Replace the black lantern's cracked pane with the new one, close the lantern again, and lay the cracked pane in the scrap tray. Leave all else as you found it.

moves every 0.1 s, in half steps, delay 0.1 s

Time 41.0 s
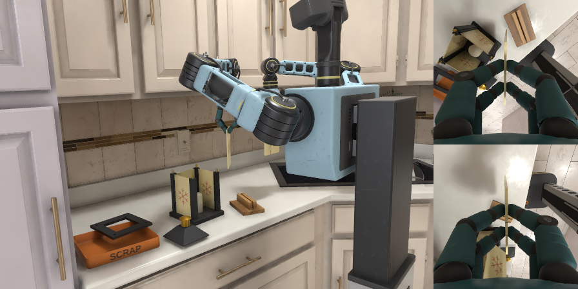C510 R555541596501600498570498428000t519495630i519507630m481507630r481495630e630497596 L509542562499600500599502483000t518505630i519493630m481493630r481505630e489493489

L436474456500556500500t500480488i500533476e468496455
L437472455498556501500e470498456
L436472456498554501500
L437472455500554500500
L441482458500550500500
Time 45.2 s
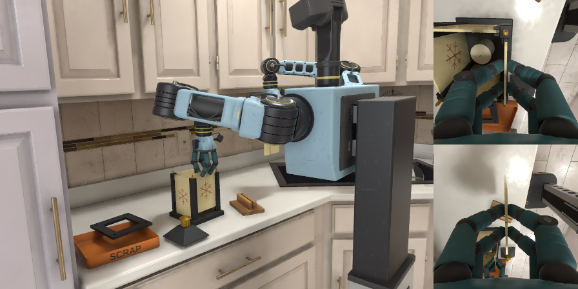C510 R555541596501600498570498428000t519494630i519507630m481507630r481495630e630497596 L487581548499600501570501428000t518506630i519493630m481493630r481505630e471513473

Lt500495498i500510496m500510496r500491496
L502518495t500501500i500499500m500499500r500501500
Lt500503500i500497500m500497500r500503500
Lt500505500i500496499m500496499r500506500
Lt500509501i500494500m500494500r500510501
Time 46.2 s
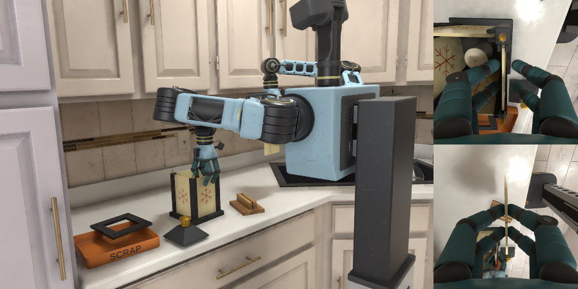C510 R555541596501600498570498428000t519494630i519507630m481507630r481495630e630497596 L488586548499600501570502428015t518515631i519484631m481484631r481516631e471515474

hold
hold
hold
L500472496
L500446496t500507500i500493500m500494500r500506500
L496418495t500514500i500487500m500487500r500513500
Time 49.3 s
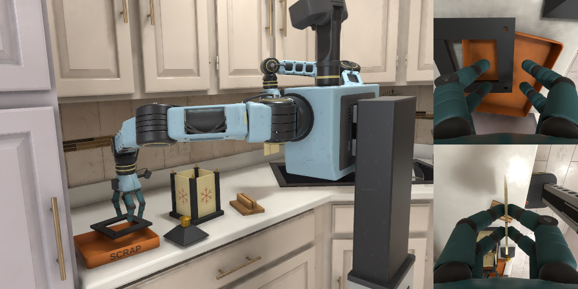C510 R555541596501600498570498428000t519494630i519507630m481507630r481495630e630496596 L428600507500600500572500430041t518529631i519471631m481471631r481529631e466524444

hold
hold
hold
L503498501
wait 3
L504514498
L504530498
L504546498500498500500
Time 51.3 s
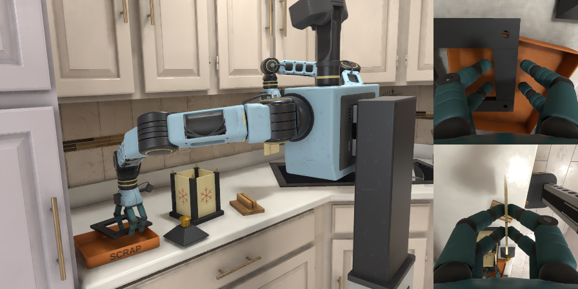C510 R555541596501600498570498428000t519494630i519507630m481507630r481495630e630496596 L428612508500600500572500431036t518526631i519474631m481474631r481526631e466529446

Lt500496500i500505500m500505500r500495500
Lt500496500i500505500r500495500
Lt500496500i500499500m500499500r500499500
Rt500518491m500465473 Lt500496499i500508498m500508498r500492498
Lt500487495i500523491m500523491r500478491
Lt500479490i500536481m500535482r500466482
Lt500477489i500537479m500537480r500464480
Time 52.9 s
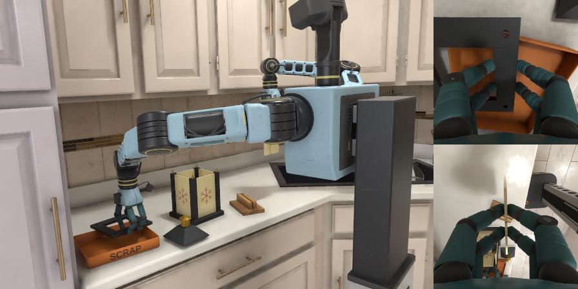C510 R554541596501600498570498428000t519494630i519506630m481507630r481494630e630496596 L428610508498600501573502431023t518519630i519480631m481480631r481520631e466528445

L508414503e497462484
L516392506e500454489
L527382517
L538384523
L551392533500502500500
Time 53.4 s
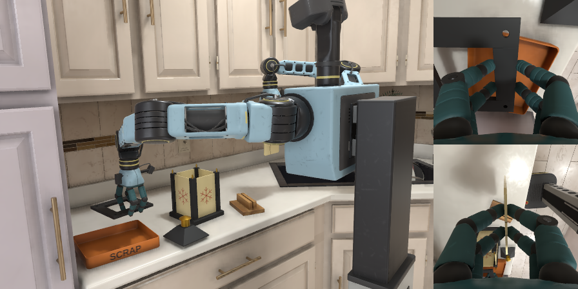C510 R554541596501600498570498428000t519494630i519506630m481507630r481494630e630497596 L431592510498600502572503431023t518519630i519480631m481480631r481520630e466520441

L565402540
L578414550
L590426557500502500500
L603438567500504500500
L614448573e504468555
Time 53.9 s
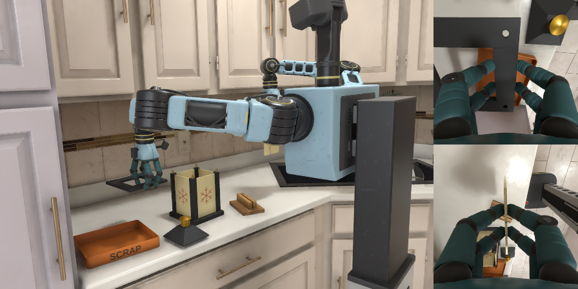C510 R554541596501600498570498428000t519494630i519506630m481507630r481494630e630497596 L445576520497600502572503430023t518519630i519480631m481480631r481520630e466514444

L622456576
L625460579500504500500
L628462580
L626462581
L622468576502504499500
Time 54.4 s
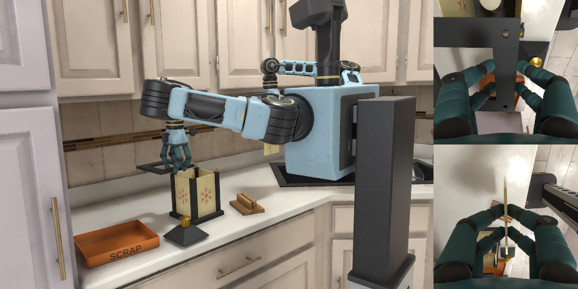C510 R555541596501600498570498428000t519494630i519506630m481507630r481494630e630496596 L468568535497600501570503429023t518519630i519480631m481480631r481520630e468508458

L613476571
L595500560
L573524545e519502559
L549542527
L528548514
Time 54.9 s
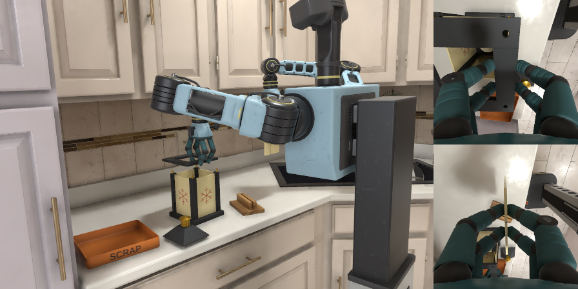C510 R555541596501600498570498428000t519494630i519506630m481507630r481494630e630496596 L486568547497600501569503428023t518519630i519480631m481480631r481520630e472507471

L513536505502502499500
hold
L503508497
hold
hold
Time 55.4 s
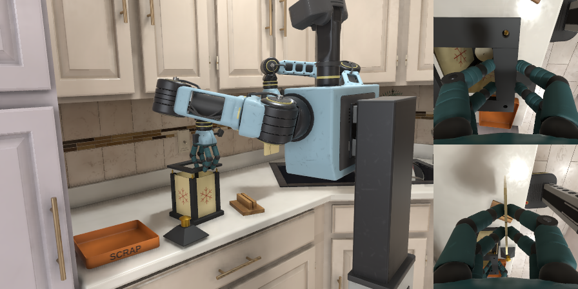C510 R555541596501600498570498428000t519494630i519506630m481507630r481494630e630496596 L488573548498600502568503427023t518519630i519480631m481480631r481520630e472509473

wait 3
L498498496
hold
hold
L500498496
L500498496
Lt500479491i500536479
hold
hold
Rt500519490i500467476r500531477 L501500497
L501504497500500500500
L501508497
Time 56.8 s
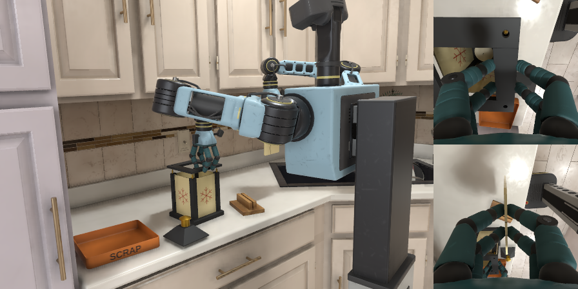C510 R555541596501600498570498428000t519494630i519506630m481507630r481494630e630496596 L487574548498600502568503427023t518519630i519480631m481480631r481520630e472509472

L501510497
L501510497
L501510497
hold
hold
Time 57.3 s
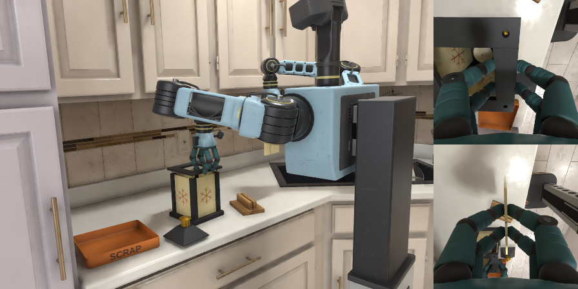C510 R555541596501600498570498428000t519494630i519506630m481507630r481494630e630496596 L487576548498600502568502427023t518519630i519480631m481480631r481520630e472510473

hold
hold
L501504497
L501508497
L500512496
L500512496t500484494i500529486m500529486r500472487
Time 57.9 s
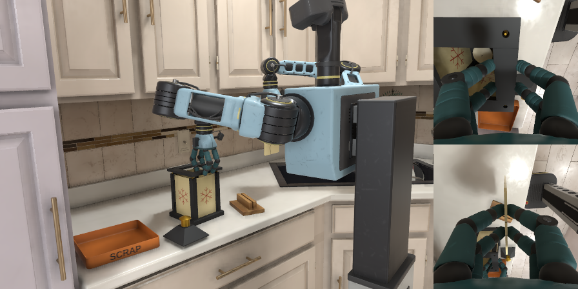C510 R555541596501600498570498428000t519494630i519506630m481507630r481494630e630496596 L487577548498600502568502427023t518519630i519480631m481480631r481520630e472511473

L500510496t500494499i500510497m500510497r500490497
Lt500501500i500499500m500499500r500501500
Lt500503500i500497500m500497500r500503500
Lt500505500i500495500m500495500r500505500
Lt500507500i500494500m500494500r500507500
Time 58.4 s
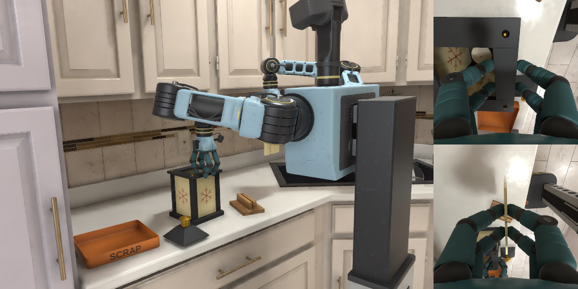C510 R555541596501600498570498428000t519494630i519506630m481507630r481494630e630496596 L487579548498600502568503427029t518522630i519477631m481477631r481522631e471512473

Lt500505501
Lr500503500
L501498497i500499500m500499500
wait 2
L501474497t500497499i500504499m500504499r500496499
L498450494t500492498i500512497m500512497r500488497
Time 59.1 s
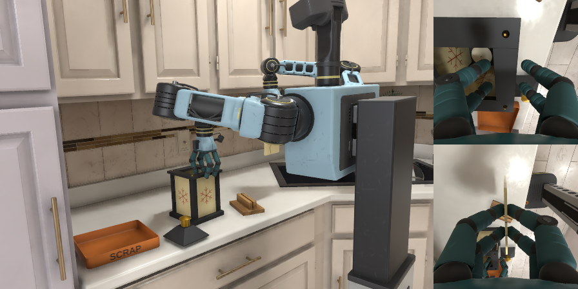C510 R555541596501600498570498428000t519494630i519506630m481507630r481494630e630496596 L487579548498600502568503427040t518528631i519472631m481472631r481528631e471512473

L491434480t500496499i500506499m500505499r500495499
L485438459499500498500t500501501i500498501m500498501r500502501
L471454427
L459476398497498497500e478492407
L450494382e477500386
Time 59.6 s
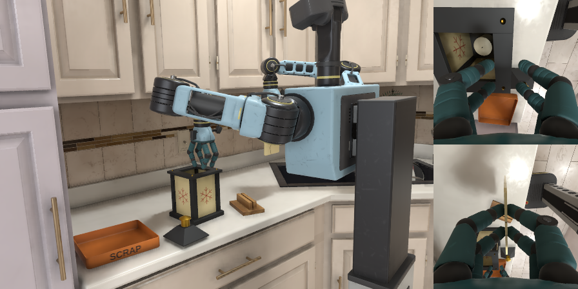C510 R555541596501600498570498428000t519494630i519506630m481507630r481494630e630496596 L485568542498600502568503427034t518525631i519475631m481475631r481525631e469508463

L449512376e482510382
L453528383e488520390
L457544394497498499500e493530403
L466562410e498532418
L471578426497498497500
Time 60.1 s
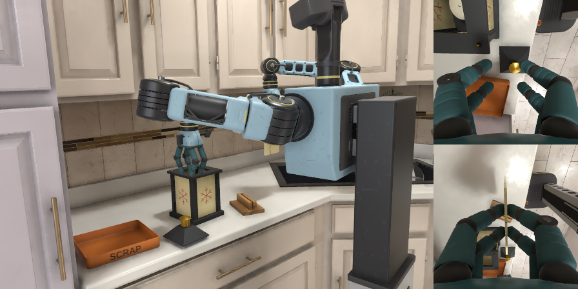C510 R555541596501600498570498428000t519494630i519506630m481507630r481494630e630496596 L476571522499600502569502428035t518526631i519474631m481474631r481526631e467510445

L478594442
L484602457
L492598471
L497582482
L501554491
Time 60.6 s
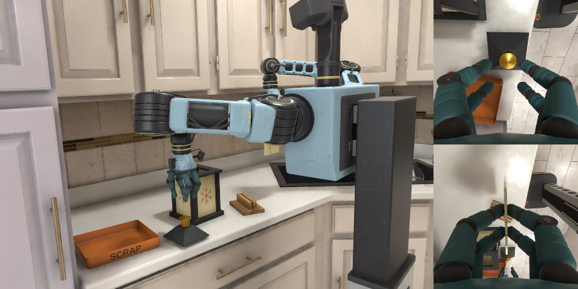C510 R555541596501600498570498428000t519494630i519506630m481507630r481494630e630497596 L471588511501600500570500428036t518526631i519474631m481474631r481526631e467517436

hold
hold
hold
hold
hold
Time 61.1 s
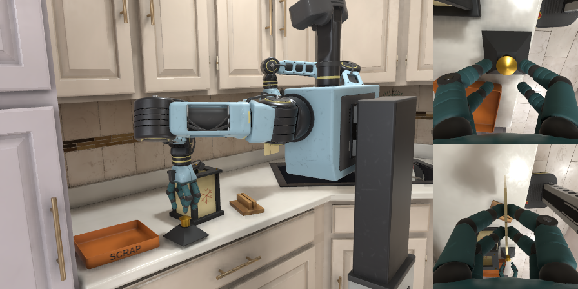C510 R555541596501600498570498428000t519494630i519506630m481507630r481494630e630497596 L471595510500600500570500428036t518526631i519474631m481474631r481526631e467520436

hold
hold
L503498501
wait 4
L502518495
L503534492500502500500
L503552492
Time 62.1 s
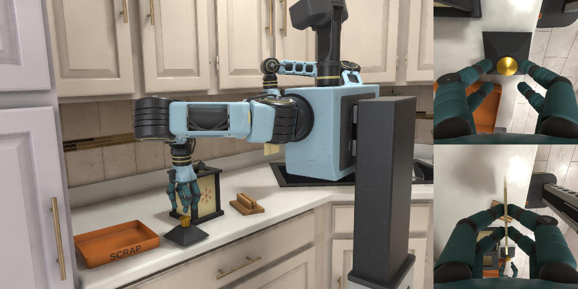C510 R555541596501600498570498428000t519494630i519506630m481507630r481494630e630497596 L471595510500600500570500428036t518526631i519474631m481474631r481526631e467520436

L502558495
L501558497e497514514
L501550497501500502500
Rt500520489 L502534499
hold
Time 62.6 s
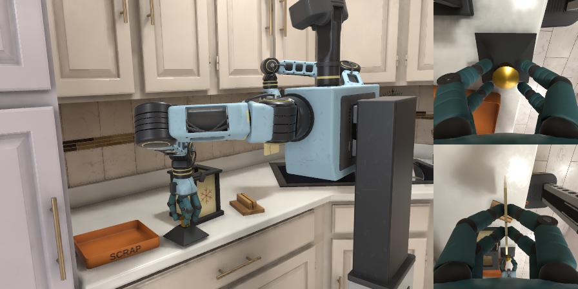C510 R555541596501600498570498428000t519494630i519506630m481507630r481494630e630496596 L472607510500600500569499428036t518526631i519474631m481474631r481526631e466523439

hold
Lt500495500i500505500m500505500r500495500
hold
Lt500495500i500505500m500505500
Lt500495500i500505500m500505500r500495500
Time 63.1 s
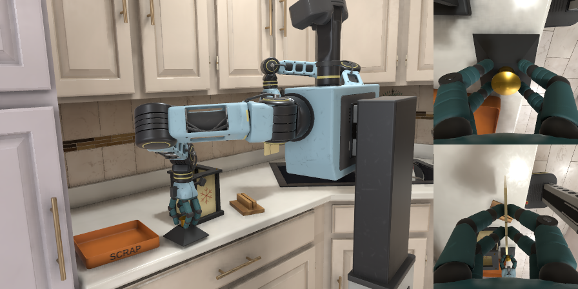C510 R555541596501600498570498428000t519494630i519507630m481507630r481494630e630496596 L472608510500600500569500428029t518522631i519477631m481477631r481523631e466524439

Lt500495500i500505500m500505500r500495500
Lt500495500i500505500m500505500
Lt500499500i500505500m500505500r500495500
Li500501500m500501500r500495500
Lt500500499m500500499
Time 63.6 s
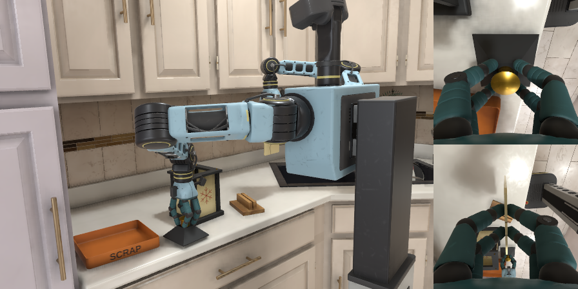C510 R555541596501600498570498428000t519494630i519507630m481507630r481494630e630496596 L472608510500600500569500428019t518518632i519482632m481483632r481516631e466523439

Lr500495500
hold
Lr500495500
Lt500495499i500510497m500507498r500493497
Lt500494498i500512496m500510497r500491496
Lt500493498i500514495m500511497r500490495
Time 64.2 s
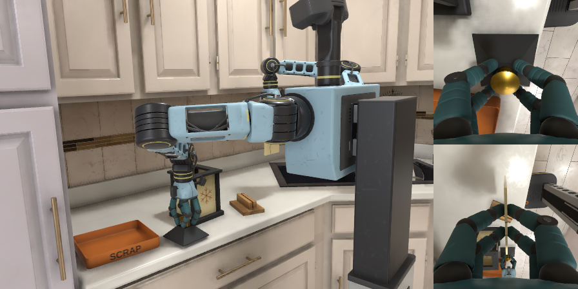C510 R555541596501600498570498428000t519494630i519507630m481507630r481494630e630496596 L472608510500600500569500428018t518517631i519482632m481483630r481511631e466523439

Lt500494498i500512496m500509497r500490496
Lt500495498i500510496m500508497r500490496
Lt500495498i500511496m500508497r500489495
Lt500494498i500512495m500509496r500488494
Li500513494m500510496r500487494
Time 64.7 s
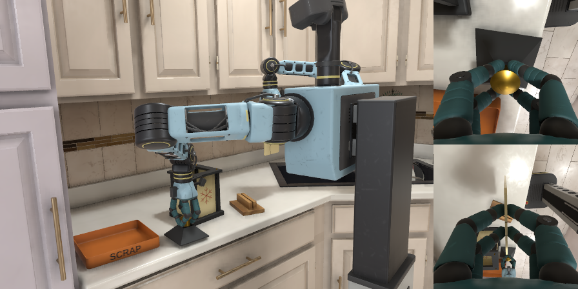C510 R555541596501600498570498428000t519494630i519507630m481507630r481494630e630496596 L472608510500600500569500428002t518510628i519491629m481492628r481506629e466524439

Lt500494498i500514494m500511495r500485493
Li500515493m500512495r500484492
Lt500494497i500515492m500513494r500483491
Lt500493497i500516491m500514493r500482490
Lt500492497i500517491m500515492r500481489
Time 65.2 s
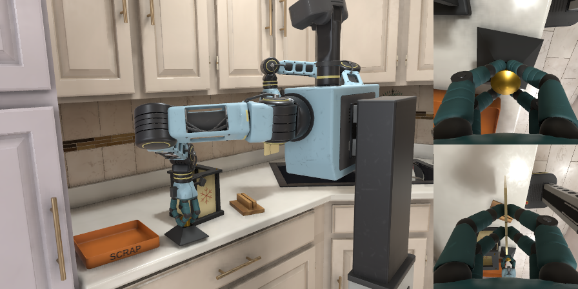C510 R555541596501600498570498428000t519494630i519507630m481507630r481494630e630496596 L472608510500600500569500428000t519508628i519492629m481493628r481505629e466524439

L501494497t499492496i500518490m500516491r500480488
L501476497i500519489m500517490r500479487
L501450497t499492496r500478487
L502416499
L502388499
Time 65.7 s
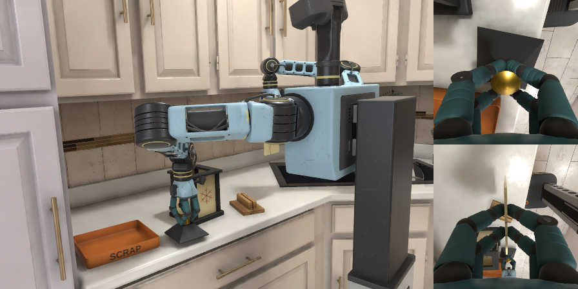C510 R554541596501600498570498428000t519494630i519507630m481507630r481494630e630496596 L472606510500600500569500428000t519507628i519493628m481493628r481505629e466523438

L504364498t500490495i500522487m500520488r500475484
L502350499t500489494i500524485m500522486r500474482
L502344499t500488494i500525484m500523485r500473481e509448490
L503346503t499488494m500524485r500472481e508446499
L505360517497498499500i500526483m500524484r500471480
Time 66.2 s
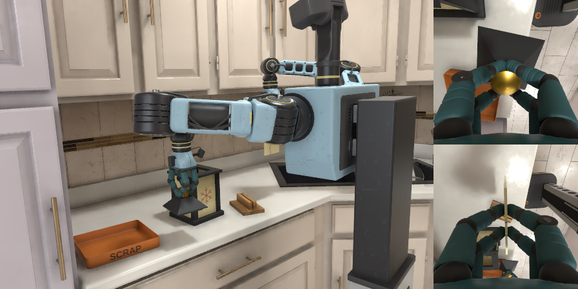C510 R555541596501600498570498428000t519494630i519507630m481507630r481494630e630496596 L471578510500600501569501428000t519506627i519494628m481494628r481505628e468513433

L508380540499496498500t499487493i500527482m500525483r500470478
L512414573499494498500
R502500499 L515442607500490500500
L517466632500488500500
L521480647501486502500e518474649
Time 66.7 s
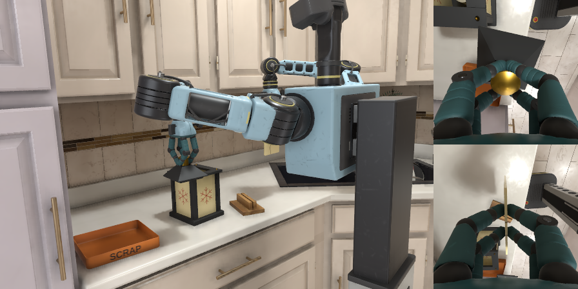C510 R555541596501600499570498428000t519494630i519507630m481507630r481494630e630496596 L473559521500600500572500430000t519506627i519494628m481494628r481504628e468506448

L522486654501486502500
L524490653501486502500
L521496637503488503500
L518506614503490503500
L511524578503492503500
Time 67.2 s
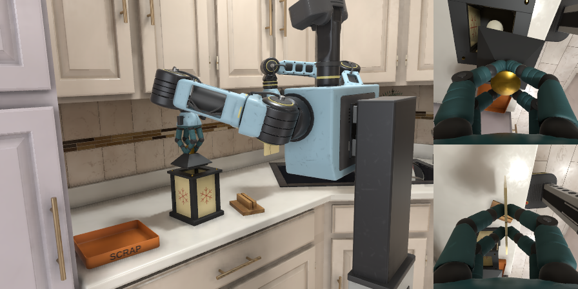C510 R555541596501600498570498428000t519494630i519507630m481507630r481494630e630496596 L476557548501600498577499437000t519506627i519494628m481494628r481504628e473503471

L507534547
L502532521
hold
Li501527482m500526483r501470477
hold
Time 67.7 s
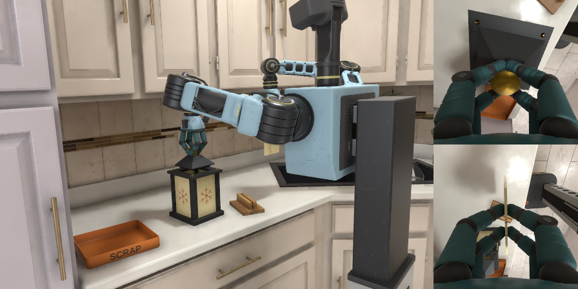C510 R555541596501600498570498428000t519494630i519507630m481507630r481494630e630496596 L477562559500600499580500439000t519506627i519494628m481494628r481504628e477506482

hold
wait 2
L500498496
L499498494
hold
Lt499488494i501527482r501470477
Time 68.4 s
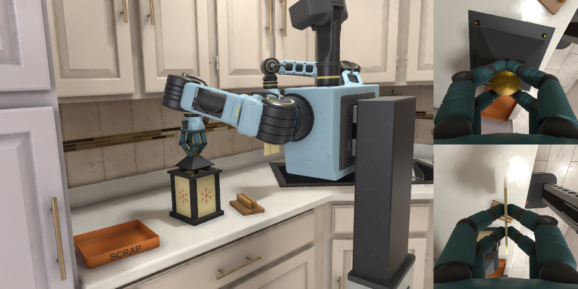C510 R555541596501600498570498428000t519494630i519507630m481507630r481494630e630497596 L477562559499600500579500439000t519506627i519494628m481494628r481504628e477506482

Li501527482r501470477
Li501527482r501470477
Li501527482r501470477
Li501527482r501470477
L502502495500498500500i501527482r501469477
L502506495503496501500i501527482r501469477
L502512495503494501500i501527482r501469477
L501514497i501527482r501469477
L501516497501498502500i501527482r501469477
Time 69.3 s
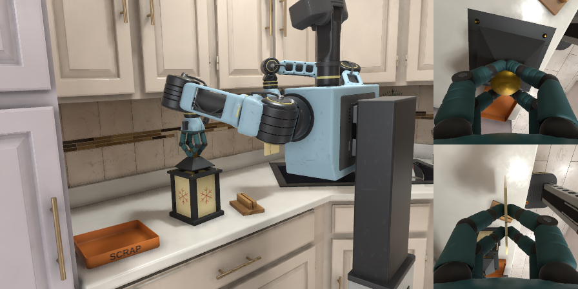C510 R555541596501600498570498428000t519494630i519507630m481507630r481494630e630497596 L477563558499600500581501441000t519506627i519494628m481494628r481504628e476507481

L501516497i501527482r501469476
L501514497t500494497i501515492m500514493r501483490
L500510496t500501500i500499500m500500501r500500501
Lt500502500i500498500m500498500r500502500
Lt500504500i500496500m500496500r500504500
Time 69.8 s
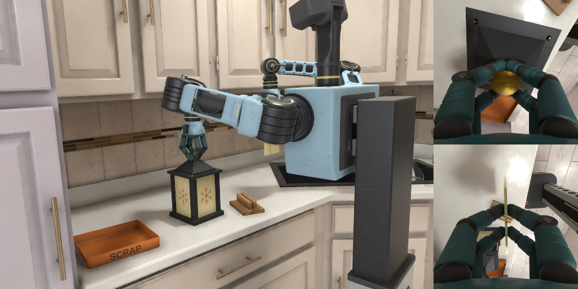C510 R555541596501600498570498428000t519494630i519507630m481507630r481494630e630496596 L477566558498600501581502441000t519507628i519492629m481492629r481505629e476508481

Lt500512502i500488501m500489501r500515501
Lt499518503i500483502m500483502r500521502
Lt499516503i500481502m500485502r500523502
Lt499514502i500490501m500492501r500519501
Lt500508502i500497501r500505501
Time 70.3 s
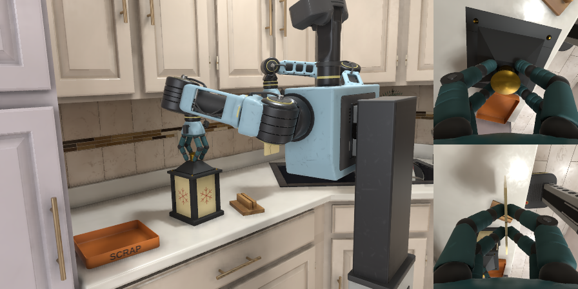C510 R555541596501600498570498428000t519494630i519507630m481507630r481494630e630496596 L477566558498600501581502441028t519522630i519478630m481478630r481523630e476508481

Lt500499500r500497500
hold
Li500501500r500496500
Rt500520488i500468477 Lt500498500
hold
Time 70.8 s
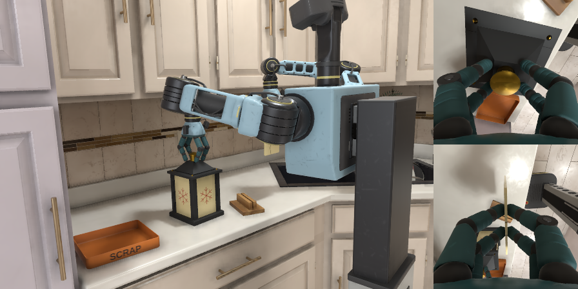C510 R555541596501600498570498428000t519494630i519507630m481507630r481494630e630496596 L477567558498600501581502441035t518526631i519475631m481476631r481525631e476508481

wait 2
L501476497
L503452497t500505500i500495500m500494500r500506500
L504428494
L507420486
L519430468500502500500
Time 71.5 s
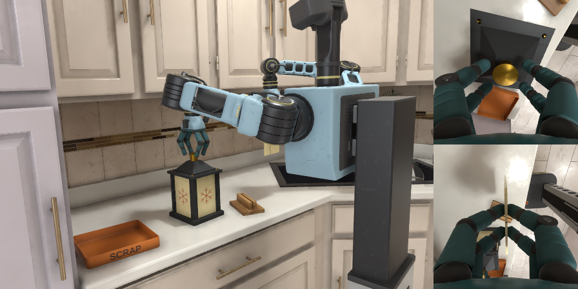C510 R555541596501600498570498428000t519494630i519507630m481507630r481494630e630496596 L477560558498600501581502441042t518530631i519471631m481471631r481529631e477506481

L531446445500504500500e490466456
L546464419499508498500
L558478397499510498500
L569486381499512498500
L574488373499514498500
